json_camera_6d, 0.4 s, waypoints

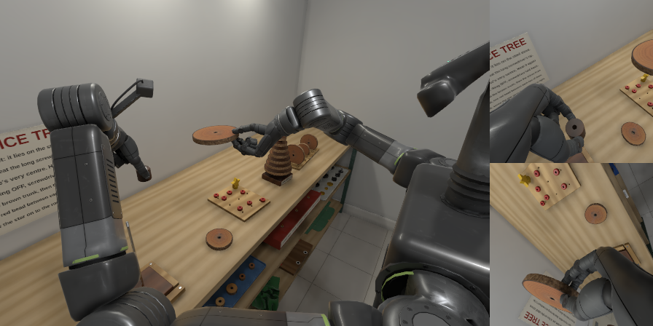R -23 -75 706, -93 -19 33, -1 88 47, 8, tips 16 34 124, 24 57 126, 7 57 125, -10 43 56, -22 42 51. L -227 14 559, 31 70 65, 62 37 -69, 14, tips 14 -27 124, 15 -66 125, 6 -45 62, -10 -43 56, -22 -41 51. Base. Camera 646, 2 -89 -46
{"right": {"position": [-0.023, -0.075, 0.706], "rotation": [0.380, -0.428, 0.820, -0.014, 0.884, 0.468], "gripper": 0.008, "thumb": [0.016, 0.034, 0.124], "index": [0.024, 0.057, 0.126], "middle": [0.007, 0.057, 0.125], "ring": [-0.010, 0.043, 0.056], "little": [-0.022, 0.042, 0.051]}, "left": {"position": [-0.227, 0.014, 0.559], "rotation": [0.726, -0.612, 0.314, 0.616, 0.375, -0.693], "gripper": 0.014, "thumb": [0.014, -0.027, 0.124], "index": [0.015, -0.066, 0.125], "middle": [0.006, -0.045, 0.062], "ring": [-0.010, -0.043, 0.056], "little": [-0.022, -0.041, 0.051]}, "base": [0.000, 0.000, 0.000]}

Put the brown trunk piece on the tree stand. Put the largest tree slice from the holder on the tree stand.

{"right": {"position": [-0.022, -0.075, 0.706], "rotation": [0.379, -0.426, 0.821, -0.019, 0.884, 0.467], "gripper": 0.000, "thumb": [0.018, 0.056, 0.116], "index": [0.022, 0.047, 0.121], "middle": [0.006, 0.047, 0.120], "ring": [-0.010, 0.043, 0.056], "little": [-0.021, 0.042, 0.051]}, "left": {"position": [-0.227, 0.013, 0.559], "rotation": [0.726, -0.612, 0.314, 0.616, 0.375, -0.693], "gripper": 0.000, "thumb": [0.014, -0.034, 0.122], "index": [0.016, -0.058, 0.123], "middle": [0.006, -0.045, 0.063], "ring": [-0.010, -0.043, 0.056], "little": [-0.021, -0.041, 0.052]}, "base": [0.006, 0.089, 0.001]}
